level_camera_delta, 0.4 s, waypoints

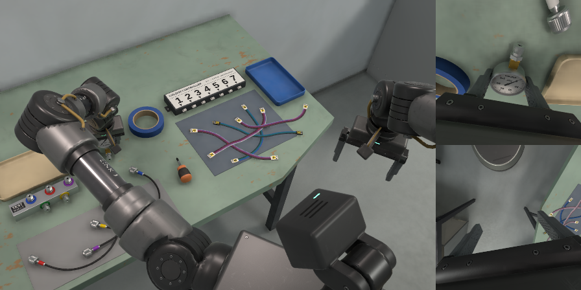R 372 811 600, 0 100 0, -91 0 41, 110. L -275 1104 868, -9 96 26, -95 0 -32, 62. Camera 1124, 5 78 62, 100 -6 0

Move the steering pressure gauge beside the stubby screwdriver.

R500500500 L568449469500538500490
